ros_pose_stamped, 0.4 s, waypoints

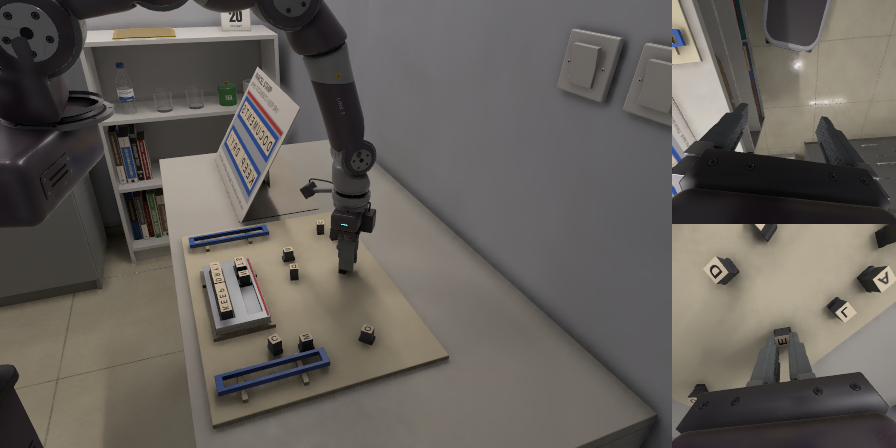R 179 -591 857, 0 1 -100, 93 -36 -1, 17. L 350 -16 1031, 0 0 -100, 0 100 0, 94. Base. Camera -559 -495 1381, 86 -8 -51, -9 -100 2
right_pose: {position: {x: 0.1793, y: -0.5912, z: 0.8574}, orientation: {x: -0.825, y: -0.565, z: -0.002, w: 0.005}}
right_gripper: {position: 0.0171}
left_pose: {position: {x: 0.3503, y: -0.0164, z: 1.0310}, orientation: {x: 0.000, y: -1.000, z: -0.001, w: 0.001}}
left_gripper: {position: 0.0940}
base: {forward: 0.0000, left: 0.0000, turn_left: 0.000}

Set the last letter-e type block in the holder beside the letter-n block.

right_pose: {position: {x: 0.1773, y: -0.5861, z: 0.8938}, orientation: {x: -0.844, y: -0.536, z: 0.000, w: 0.003}}
right_gripper: {position: 0.0121}
left_pose: {position: {x: 0.3502, y: -0.0165, z: 1.0312}, orientation: {x: 0.000, y: -1.000, z: -0.001, w: 0.001}}
